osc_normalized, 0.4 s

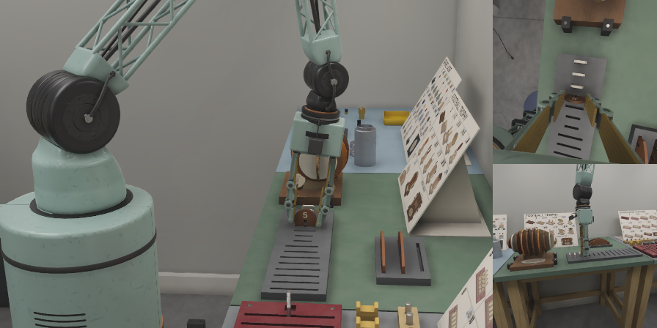R 421 -411 32, 0 14 -99, -1 -99 -14, 53. Base. Camera -1321 -517 700, 95 13 -29, 13 -99 -3

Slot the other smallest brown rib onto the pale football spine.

[0.001, -0.002, 0.262, 0.000, 0.000, 0.000, 0.51, 0.000, 0.000, 0.000]
